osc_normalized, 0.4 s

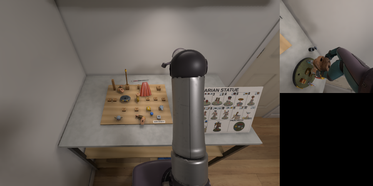R 725 -171 207, 0 -50 -86, 100 0 1, 37, tips 15 20 124, 23 71 126, 7 72 125, -10 43 56, -22 42 51. Base. Camera 22 151 759, 66 -2 -75, -3 -100 0

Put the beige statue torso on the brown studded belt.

[0.013, -0.455, 0.187, -0.001, -0.010, 0.013, 0.55, 0.000, 0.000, 0.000, 0.000, 0.000, 0.000, 0.000, 0.000, 0.000, 0.000, 0.000, 0.000, 0.000, 0.000, 0.000, 0.000, 0.000, 0.000]
